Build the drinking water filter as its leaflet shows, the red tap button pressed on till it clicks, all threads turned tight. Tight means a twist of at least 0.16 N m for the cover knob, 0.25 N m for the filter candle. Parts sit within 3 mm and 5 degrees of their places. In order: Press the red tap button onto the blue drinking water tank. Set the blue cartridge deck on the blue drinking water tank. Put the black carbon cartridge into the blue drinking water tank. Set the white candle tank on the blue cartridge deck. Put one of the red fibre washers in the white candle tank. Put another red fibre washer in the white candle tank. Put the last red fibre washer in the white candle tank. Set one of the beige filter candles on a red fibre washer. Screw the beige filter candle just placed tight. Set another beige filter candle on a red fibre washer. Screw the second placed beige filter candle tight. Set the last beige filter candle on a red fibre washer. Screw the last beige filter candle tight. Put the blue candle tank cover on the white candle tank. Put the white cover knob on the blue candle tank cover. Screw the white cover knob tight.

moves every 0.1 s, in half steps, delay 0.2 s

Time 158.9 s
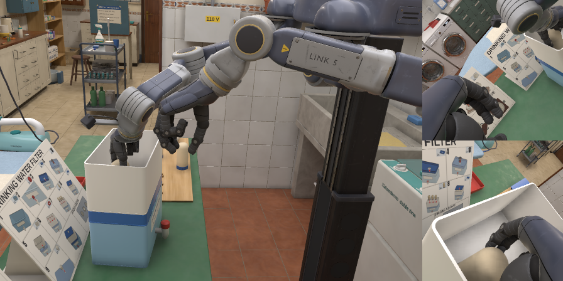C521 R446613479500600500459500591046t515516624i524577625m507576625r490542557l478542551e489549524 L491566412500600501597500474020t515470624i524435626m506435626r490460566l479461559e588526376

R503498505500404500500t500497500r500500504l501497503e473488592
R503500505500398500500r500499503l500499504
R502498503500396500500r500501504l500499503e485482601
R504498502499396498500r500500504
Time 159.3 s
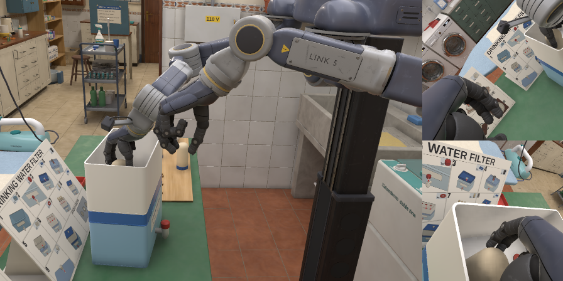C521 R446613479499600500421499562054t515512624i524581625m507581625r490541559l478541552e484548538 L491566412500600501597500474020t515470624i524435626m506435626r490460566l479461559e588526376

R503500501499396498500l500500502e499478597
R503500501500396500500r500500502
R503498501498406501500r500500502e508476573
R501496502497420499500l500500502e505464549
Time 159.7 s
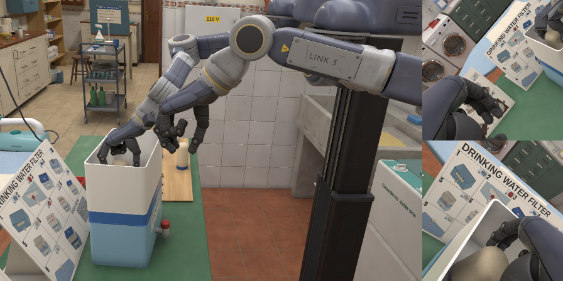C521 R446613479500600501400500497054t515512624i524581625m507581625r490541563l478540556e482544560 L491566412500600501597500474020t515470624i524435626m506435626r490460566l479461559e588527376

R501498502499430498500r500499501
R498496501497448499500t500509500i500491500m500491500r500499501l501499502e501482513
R498496501498474501500t500512500i500488500m500488500
Rt500512500i500493500m500495500
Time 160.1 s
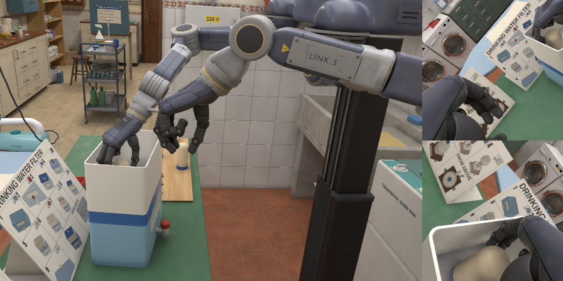C521 R446613479500600501425500434054t515512624i524581625m507581625r490541565l478540558e483538571 L491566412500600501597500474020t515470624i524435626m506435626r490460566l479461559e588527376

Rt500503500i499500500m500500499r500500499
R504500502499520498500t500510498i499497499m500498498r500500497l500500498e501514497
R504500502499548498500t501516496i499493498m499493497l501500497
R501500502498568501500t502515497r500500497
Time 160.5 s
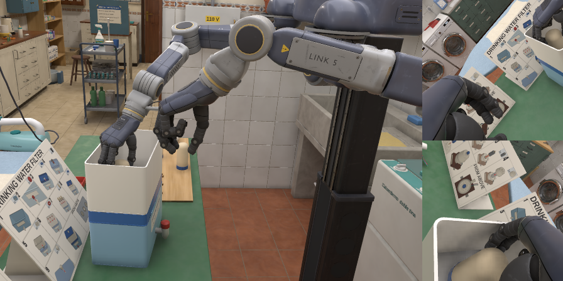C521 R446613479499600501437500422045t515517625i524576626m507577626r490540566l479539559e483536572 L491566412500600501597500474020t515470624i524435626m506435626r490460566l479461559e588526376

R501498502499584503500t503516497i499489498m500489498r500500497l501501497
R501498502500598500500r500500497e492522430
R501498502500606500500r500500497l500500498
R501498502501608502500t502517497i498490499r500500497l500500498e499520397
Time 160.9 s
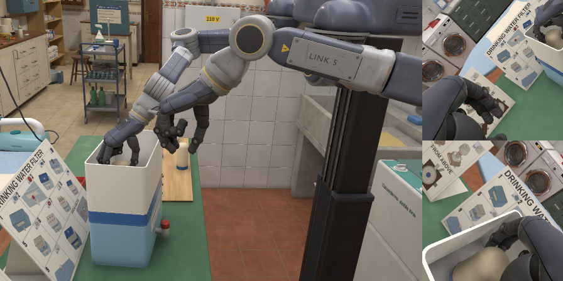C521 R446613479500600500409500460043t515519624i524576625m506577625r490540562l479539556e483542566 L491566412500600501597500474020t515470624i524435626m506435626r490460566l479461559e588527376

R501498502501608502500
R501498502500608500500r500501498l500501498e515516392
R502498503500606500500
R502498503500602500500
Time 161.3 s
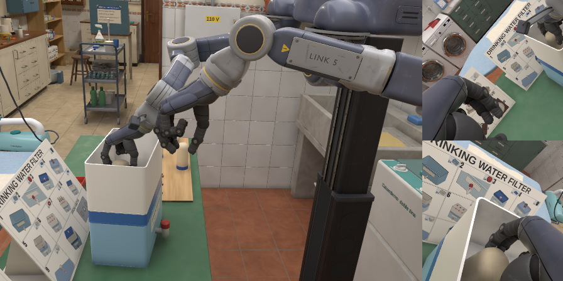C521 R446613479500600499408500538043t515518624i524575625m507576625r491540559l479540553e483547546 L491566412500600501597500474020t515470624i524435626m506435626r490460566l479461559e588526376

R502498503502580499500m499492498r499501499l500501499
R505498504502540499500
hold
Rr500501499
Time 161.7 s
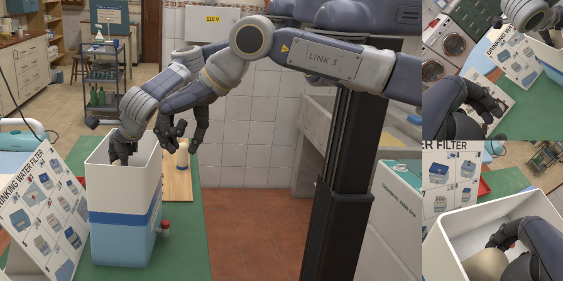C521 R446613479500600500457500590043t515518624i524575626m506575625r490541557l479541552e488549525 L491566412500600501597500474020t515470624i524435626m506435626r490460566l479461559e587526376

hold
Rt501510498i499495499m500496499
R502498503500498500500t500501500i500499500m500499500r500499500
R502498503498496501500t500499500i500501500m500502500
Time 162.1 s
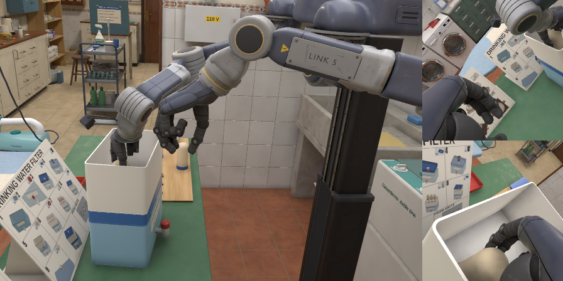C521 R446613479500600500461500592043t515517624i524575626m506575625r490542556l478542551e489549524 L490566412500600501597500474020t515470624i524435626m506435626r490460566l479461559e588526376

R502498503498494501500t500498500i500503500m500503500
R502498503500474500500t500497500i500504500m500504500e489492521
R501498502500436500500t500496500i500505500m500504500r500500502l500499501
R501498502500408500500t500497500i500503500r500499506l500499504
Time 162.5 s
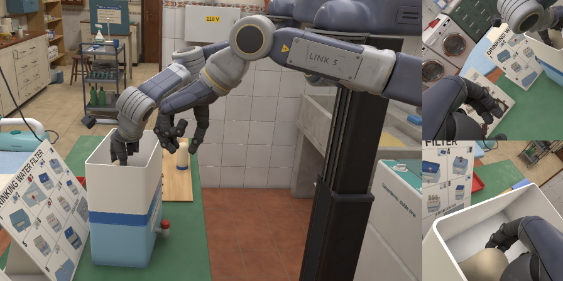C521 R446613479500600500458500591047t516515624i524577626m506577625r490541556l478542551e488549525 L491566412500600501597500474020t515470624i524435626m506435626r490460566l479461559e588526376

R503500505500400500500l500499503e477486595
R503500505500398500500r500500503l501499505
R504498502500396500500t499500500r500500502e490480598
R503498501500394500500r500500502l501499504
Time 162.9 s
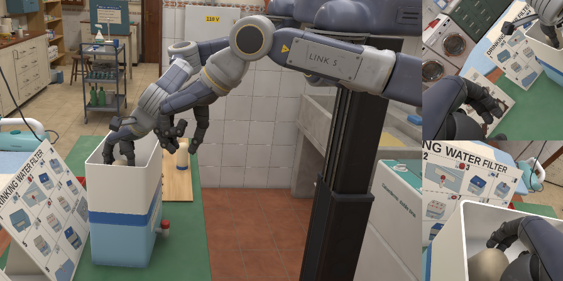C521 R446613479500600500414500550054t515512624i524581626m506581625r490540561l478540554e483547542 L491566412500600501597500474020t515470624i524435626m506435626r490460566l479461559e588526376

R503498501500396500500t500501500r500500502l500500502e503476592
R504498502497402499500r500500502l500500502
R501498502497416499500r500500502e506470555
R501498502497428499500e502464529
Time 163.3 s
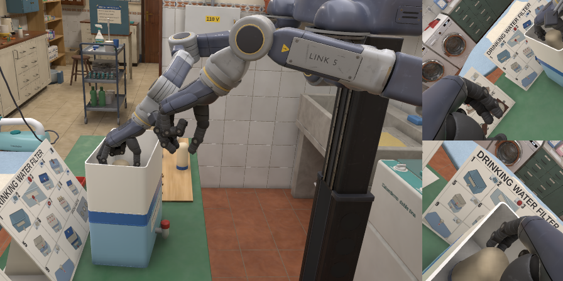C521 R446613479500600501404500473055t515512624i524581626m506581625r490540564l479539559e482542562 L491566412500600501597500474020t515470624i524435626m506435626r490460566l479461559e588527376

R498496501498442501500t500506500i500494500m501494500
R497496502498466501500t500512500i500488500m501488500
Rt500512500i500488500m500489500
Rt500502499i499500499m500500499
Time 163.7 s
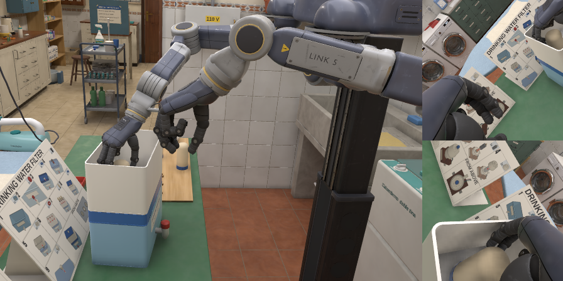C521 R446613479499600501434500425051t515514624i524580626m506580626r490540566l479539560e483536571 L491566412500600501597500474020t515470624i524435626m506435626r490460566l479461559e588526376

R504498502499512498500t500510498i499499499m500498498r500501498l500500498
R505500504500540500500t500517496i499495498m500495497r500500497e499514491
R502498503500564500500t501516497i499493499m499492498r500500497l501500497
R501498502500578500500t502516497i499490498m499489497r500500497
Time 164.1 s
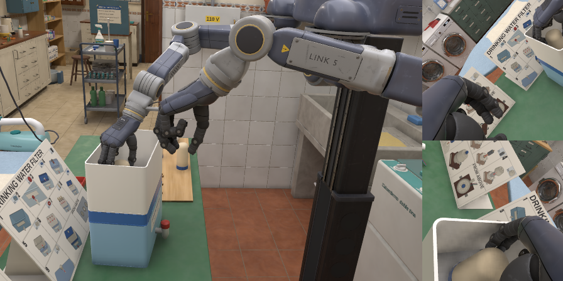C521 R446613479500600500435500424045t515517624i524577625m507577626r490540565l479539559e483536571 L491566412500600501597500474020t515470624i524435626m506435626r490460566l479461559e588526376

R498498501500592500500r500500497l501501498e491522433
R501496502498604501500r500500497l500500498
R501496502499608503500t501517497i499491499r500500497l500500498e498522402
R501496502500608500500
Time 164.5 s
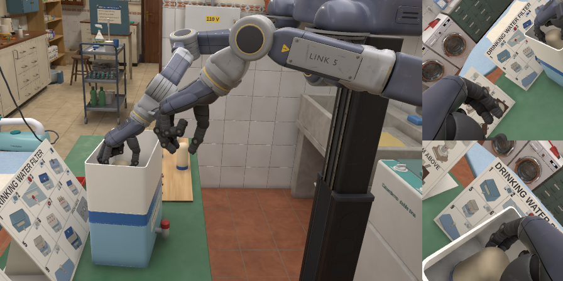C521 R446613479501600500404501472043t515518624i524576625m506576625r490540561l479540556e482542563 L491566412500600501597500474020t515470624i524435626m506435626r490460566l479461559e588527376

R502498503500608500500m500491498r500501497l500501498e512516391
R502496503500606500500
R502496503502602499500
R505498504502590499500r499501499l500501498
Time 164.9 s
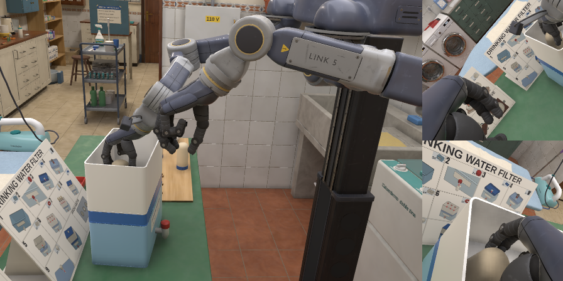C521 R446613479500600499409500542043t515518624i524575625m506576625r490540559l479540554e483547542 L490566412500600501597500474020t515470624i524435626m506435626r490460566l479461559e588526376

R505498504500552500500
R503496505500516500500
R503496505t503518497r500502499
hold
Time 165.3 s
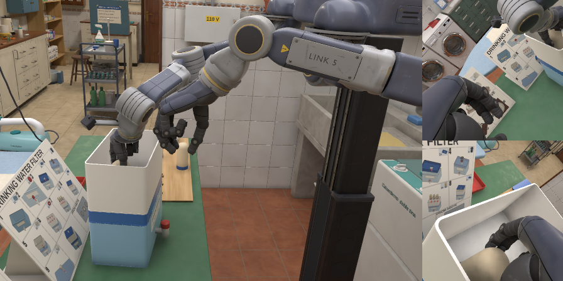C521 R446613479500600500460500592043t514518624i524575625m506576625r490542557l478541551e489549524 L490566412500600501597500474020t515470624i524435626m506435626r490460566l479461559e588526376

Rt502513498i499494499m500494498r500501500
Rt500504500i500498500m500498500r500499500
R502498503501498502500t499499500i500501500m500501500
R502498503501494502500t499498500i500502500m500502500r500499500
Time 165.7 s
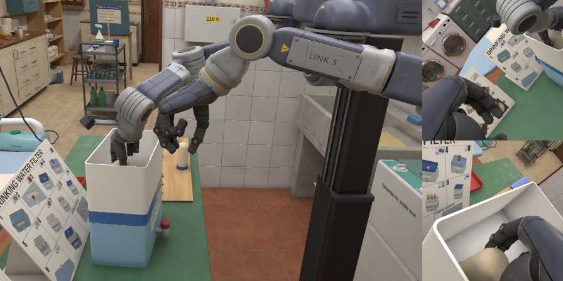C521 R446613479500600500460500592043t515517624i524575625m506576625r490543556l478542551e489549524 L491566412500600501597500474020t515470624i524435626m506435626r490460566l479461559e588526376

R502498503500482500500t499497500i500504500m500504500e492494514
R502498503500448500500t500496500i500504500m500505500r500500501l500500501
R502498503498416501500m500503500r500498503l500499501e472490579
R502500503500400500500r500499506l501498505
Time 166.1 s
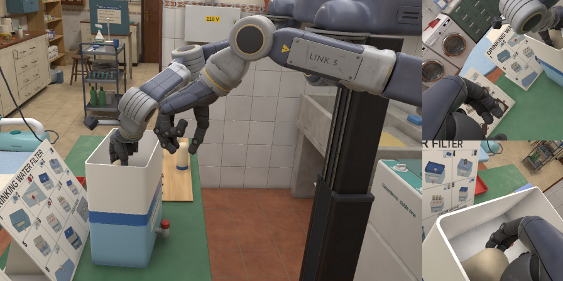C521 R446613479500600501450499586050t514514625i524579625m506579625r490542556l478542551e488548526 L491566412500600501597500474020t515470624i524435626m506435626r490460566l479461559e588526376

R503498505500396500500l500499504e480484597
R504498502499396498500r500500503l500499502
R503498501500396500500t500501500r500500502l500500502e496480599
R503500501500396500500r500500502
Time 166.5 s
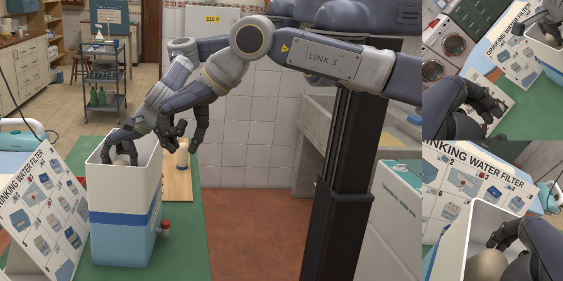C521 R446613479500600500404500528054t515512625i524581625m506581625r490541562l478540555e482546545 L491566412500600501597500474020t515470624i524435626m506435626r490460566l479461559e588526376

R504498502499398498500r500500502e507476583
R501498502497412499500r500500502l500500502e506470558
R499498503497426499500r500500502e502466534
R499498503497434499500t500503500i500496500m500496500l501499502
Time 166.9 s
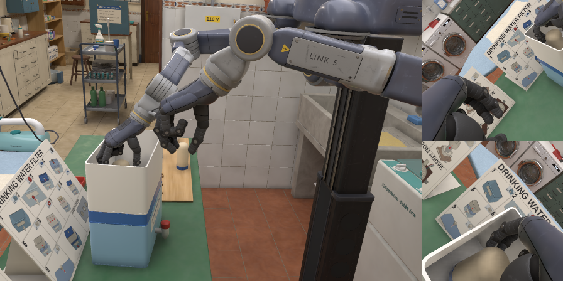C521 R446613479500600501412501453054t515512625i524581625m506581625r490541564l478540557e482541565 L491566412500600501597500474020t515470624i524435626m506435626r490460566l479461559e588526376

R498494501498458501500t500512500i500488500m500488500
R498496501498484501500m500488500
Rt500500499i499500499m500500499e499492498
R504498502500506500500t500508498i499499499m500500498r500500498l500501499
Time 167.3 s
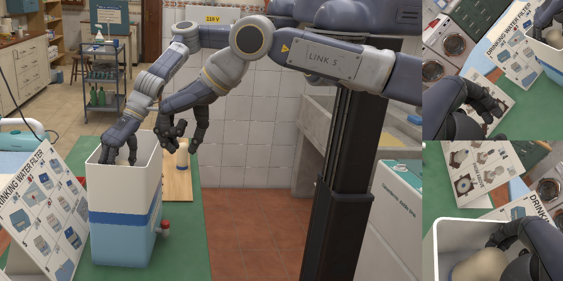C521 R446613479499600501437500422044t515517625i525576626m506576626r490541566l479539559e483536571 L491566412500600501597500474020t515470624i524435626m506435626r490460566l479461559e588527376

R504498502500532500500t501515497i499496498m500497497r500500497l500500497e499516491
R502498503499558498500t501516497i499493499m500493498r500500497l501500497
R501498502498574501500t502517497i499490499m499490498r500500497l501501497
R500498500501590502500r500500497l501501498e493526443
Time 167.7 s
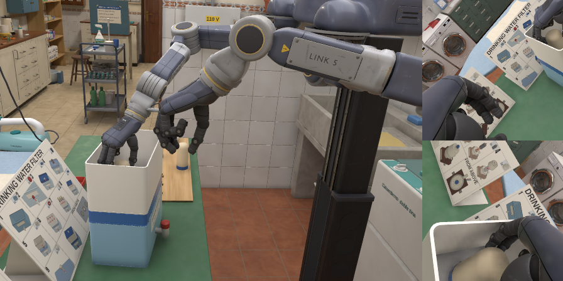C521 R446613479500600500426500433043t514518624i524576625m507577625r490541564l479539557e483536571 L491566412500600501597500474020t515470624i524435626m506435626r490460566l479461559e588527376

R500498500500602500500r500500497l500500498e491520418
R501498502498606501500m500492498r500500497l500500498
R501498502500608500500e502518397
R501498502500608500500r500501497l500501498
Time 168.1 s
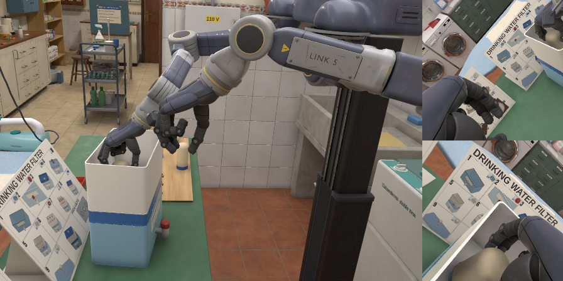C521 R446613479500600500400500496042t514518624i524575625m506576625r490540560l479540554e482542559 L491566412500600501597500474020t515470624i524435626m506435626r490460566l479461559e588526376

R502498503500608500500
R504496502502604499500e526512394
R504498502502598499500t503517497r499501499l500501499
R504498502500566500500
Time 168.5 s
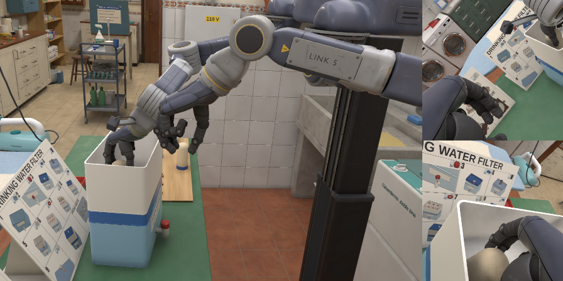C521 R446613479499600499422500563043t514518624i524575625m506576625r490541557l479541552e484547538 L491566412500600501597500474020t515470624i524435626m506435626r490460566l479461559e588526376

hold
hold
R505496504500500500500t503517497r500501499
hold
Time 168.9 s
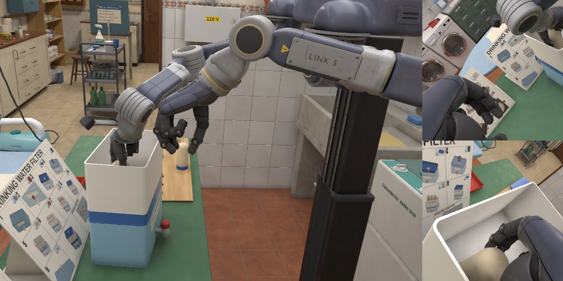C521 R446613479499600500461500592043t514518624i524575626m506576625r490542557l478542551e488548524 L491566412500600501597500474020t515470624i524435626m506435626r490460566l479461559e587526376

Rt501511499i499495499m500495499
R502498503500498500500t500502500i500499500m500499500r500499500
R502498503500496500500t500499500i500501500m500501500
R502498503500494500500t500498500i500502500m500503500
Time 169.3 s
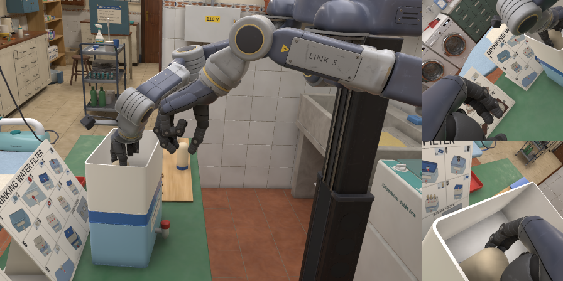C521 R446613479500600500461500592043t515517624i524575626m506576625r490543556l478542551e488548524 L491566412500600501597500474020t515470624i524435626m506435626r490460566l479461559e588526376

R502498503500478500500t500497500i500503500m500504500
R501498502500440500500t500496500i500505500m500504500r500500502l500499501e480494555
R502498503498410501500r500499504
R503498505500400500500t500499500l501498505e475484596
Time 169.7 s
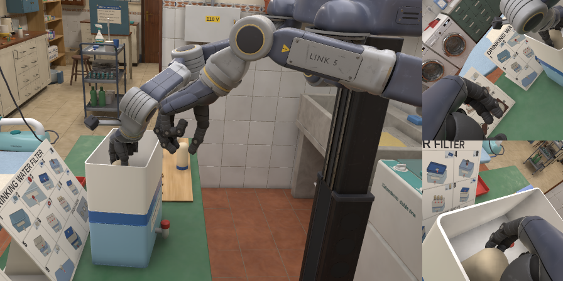C521 R446613479500600500447499585050t515514624i524578626m506580625r490542556l478542551e488548526 L491566412500600501597500474020t515470624i524435626m506435626r490460566l479461559e588526376

R503500505500398500500i499500500r500499506l500500504
R504498502500396500500l500499503e489480596
R503498501500394500500r500500504l500500502e497476596
R503500501499396498500r500500502
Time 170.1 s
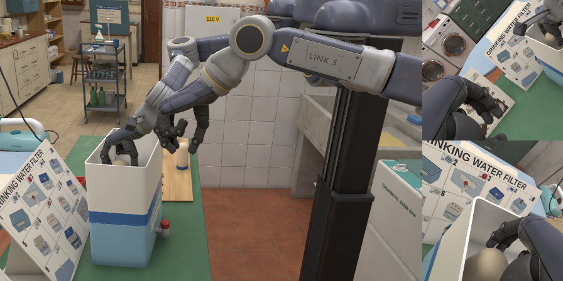C521 R446613479500600500403499525054t515512624i524581626m506581625r490540562l478540556e482545546 L491566412500600501597500474020t515470624i524435626m506435626r490460566l479461559e588527376

R501498502499402498500r500500502l501500502e508478580
R501496502497416499500e505468553
R501496502497428499500e502462534
R500498500498438501500t500504500i500496500m500496500l500500501
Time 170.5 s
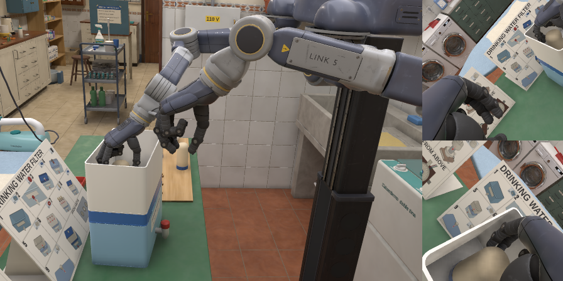C521 R446614479500600501413501450054t515512624i523581626m506581625r490540566l479540558e482540566 L491566412500600501597500474020t515470624i524435626m506435626r490460566l479461559e588526376

R497496499498462501500t500512500i500488500m500488500
Rt500512500i500488500m500488500
Rt500501499i500500499m500500499
R503500505500506500500t500508498i499499499m500499498r500500498l500500499
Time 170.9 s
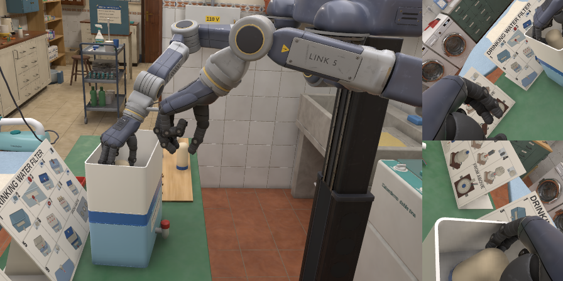C521 R446613479499600500437500422044t515517625i524575626m506576626r490540566l479539559e483535571 L491566412500600501597500474020t515470624i524435626m506435626r490460566l479461559e588527376

R503500505500532500500t501516497i499496499m500496498r500500497l501500497
R502498503499560498500t501516497i499493499m500493498r500500497
R501498502498576501500t501516497i499490498m499490497r500500497l501501498
R501498502500592500500i499489498m499489497r500500497l500500498
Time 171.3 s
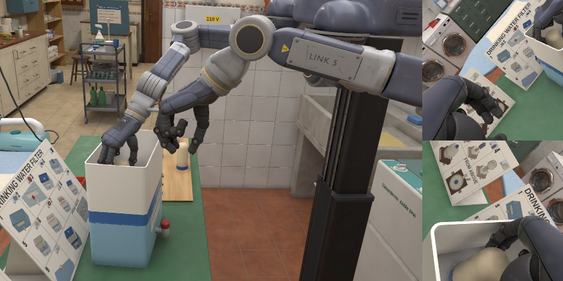C521 R446614479500600501430500429043t515518624i524577626m507577625r490540564l479539558e483536570 L491566412500600501597500474020t515470624i524435626m506435626r490460566l479461559e588527376

R501498502500604500500t501516497r500500497l500500498e493526417
R499498503501608502500m500490498r500500497l500500498
R502498503501608502500e504520396
R502498503500608500500t501517497i499492499m500491498r500501497l500501498
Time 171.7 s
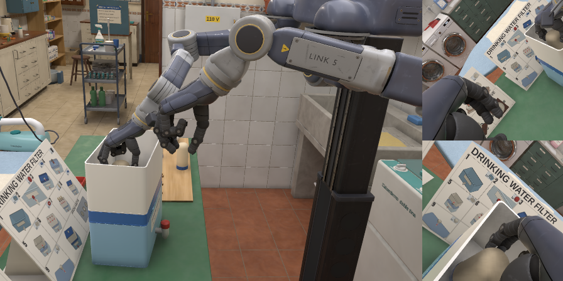C521 R446614479500600500400500499042t515518624i524575625m506576625r490540560l479540554e481542559 L491566412500600501597500474020t515470624i524435626m506435626r490460566l479461559e588526376

R502498503500606500500
R503496505500602500500e525510400
R505498504500594500500r500501499l500501499
R505498504501560502500
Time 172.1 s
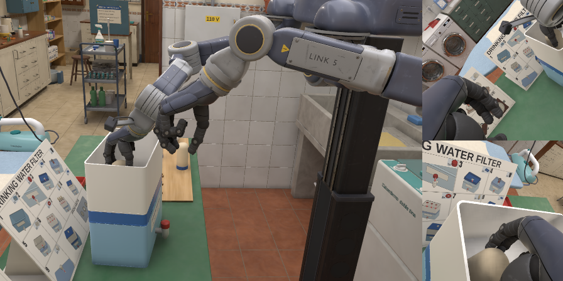C521 R446614479500600499430500572042t515518624i524575625m506576625r490541557l478541552e484547537 L491566412500600501597500474020t515470624i524435626m506435626r490460566l479461559e588526376

R505498504500522500500
Rt502517497r499501499l500500499
hold
Rt501514498i499493499m500493499
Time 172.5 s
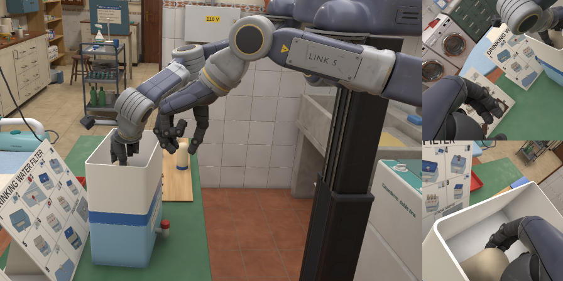C521 R446614479500600500461500592042t515518624i524575625m506576625r490542557l478542551e488548524 L490566412500600501597500474020t515470624i524435626m506435626r490460566l479461559e588526376

R502498503501498502500t500505500i500497500m500497500r501500500
Rt500499500i500501500m500501500l500500501
R502498503500494500500t500498500i500502500m500502500
R502498503500486500500t500497500i500503500m500503500
